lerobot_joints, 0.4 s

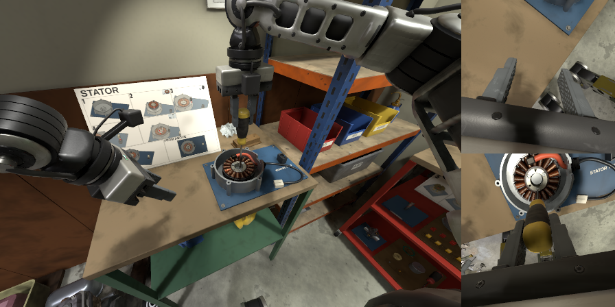R joints 111 33 -90 90 -73 102 -124, 454 -137 235, 0 -1 -100, 6 -100 1, 29. L joints 114 50 -106 134 -90 55 -151, 360 73 151, 26 -41 -88, -84 -54 0, 54. Torso joints 378. Base. Head -14 40. Camera 122 -21 420, 74 -19 -65, -25 -97 0
{"right_j1.pos": 110.6, "right_j2.pos": 32.7, "right_j3.pos": -89.9, "right_j4.pos": 90.4, "right_j5.pos": -72.8, "right_j6.pos": 101.6, "right_j7.pos": -124.4, "right_grip.pos": 26, "left_j1.pos": 114.5, "left_j2.pos": 49.5, "left_j3.pos": -106.3, "left_j4.pos": 133.6, "left_j5.pos": -90.2, "left_j6.pos": 55.2, "left_j7.pos": -151.4, "left_grip.pos": 49, "t1.pos": 377.8, "forward.pos": 0.0, "left.pos": 0.0, "turn_left.pos": 0.0, "pan.pos": -14.3, "tilt.pos": 40.2}

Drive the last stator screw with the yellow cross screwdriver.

{"right_j1.pos": 110.3, "right_j2.pos": 33.0, "right_j3.pos": -91.1, "right_j4.pos": 91.1, "right_j5.pos": -72.9, "right_j6.pos": 100.6, "right_j7.pos": -107.2, "right_grip.pos": 17, "left_j1.pos": 114.4, "left_j2.pos": 49.5, "left_j3.pos": -106.3, "left_j4.pos": 133.5, "left_j5.pos": -90.2, "left_j6.pos": 55.2, "left_j7.pos": -151.4, "left_grip.pos": 49, "t1.pos": 377.7, "forward.pos": 0.0, "left.pos": 0.0, "turn_left.pos": 0.0, "pan.pos": -14.3, "tilt.pos": 40.2}
